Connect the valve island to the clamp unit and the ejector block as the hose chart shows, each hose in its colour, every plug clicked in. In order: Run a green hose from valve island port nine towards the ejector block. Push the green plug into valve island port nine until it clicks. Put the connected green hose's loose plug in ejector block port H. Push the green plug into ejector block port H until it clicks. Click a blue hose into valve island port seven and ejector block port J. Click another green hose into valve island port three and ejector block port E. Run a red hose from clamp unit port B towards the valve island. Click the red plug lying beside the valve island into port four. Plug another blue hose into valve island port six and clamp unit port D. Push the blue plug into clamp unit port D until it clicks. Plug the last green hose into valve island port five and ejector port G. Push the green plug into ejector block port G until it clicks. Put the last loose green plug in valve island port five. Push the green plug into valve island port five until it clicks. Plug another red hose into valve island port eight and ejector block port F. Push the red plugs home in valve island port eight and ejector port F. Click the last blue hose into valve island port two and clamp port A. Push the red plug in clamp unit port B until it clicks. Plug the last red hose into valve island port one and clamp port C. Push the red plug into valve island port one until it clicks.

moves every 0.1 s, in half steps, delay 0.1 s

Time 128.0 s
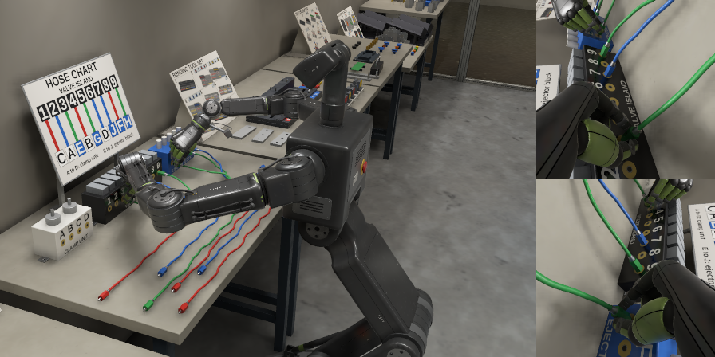C525 R434727752462591516453496412002t513534625i516557625m506545562r490543556l478542551e535673771 L406727680457589517470503405001t513466624i517443625m507455562r490457556l478458551e451681584

Rt503523491 L496496500
Rt502523491
hold
hold
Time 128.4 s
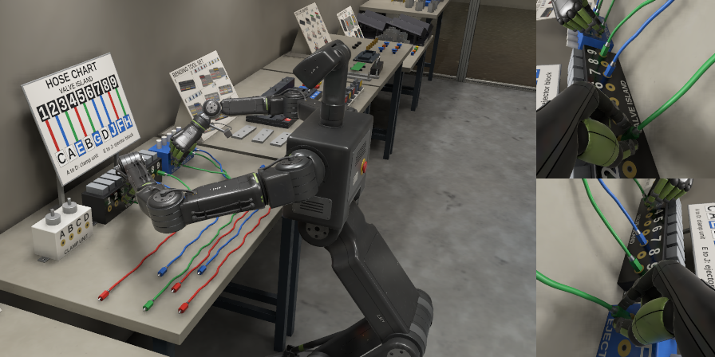C525 R434727752462591516453496412001t513534625i517557625m506545562r490543556l478542551e535673771 L406727680457589517470503405001t513466625i516443625m507455562r490457556l478458551e451681584

hold
hold
R494496502506500515500t502527489i504477489 L491496499504500509500t501474489i504524488e499494496
R493494503510500526500t503530487i505473487 L487496501506500515500t502470487i505528486
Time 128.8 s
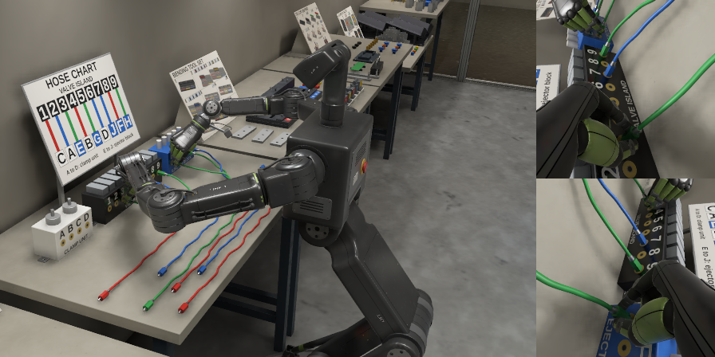C525 R434727752462591516453496412001t514534625i517557625m506545562r490543556l478542551e536674771 L406727680456588517470503405001t513466625i516443625m507455562r490457556l478458551e451681583

R486492508508502521500t503531486i505473486 L480494503505500513500t502469486i505528485
R479492512504502509500 L474494506
R475490514 L470492505503498503500
R481496512 L469494503t504469486
